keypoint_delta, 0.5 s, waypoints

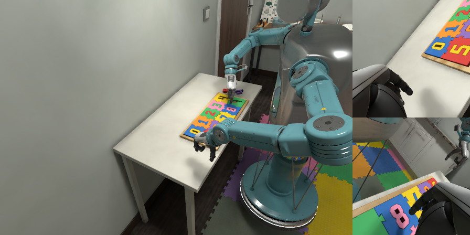R 273 699 1069, 1 100 -2, -23 -2 -97, 33, tips 15 14 125, 15 80 125, 6 44 74. L 68 660 613, -1 100 0, 68 0 -73, 42, tips 15 -8 124, 15 -86 126, 6 -44 74. Base. Camera 766, -4 61 79, 100 7 0

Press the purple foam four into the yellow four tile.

R584520647476501505520500495t500500500i500500500m500500500 L500500500503500497497500503t500499500i500499500m500500500 B500500500
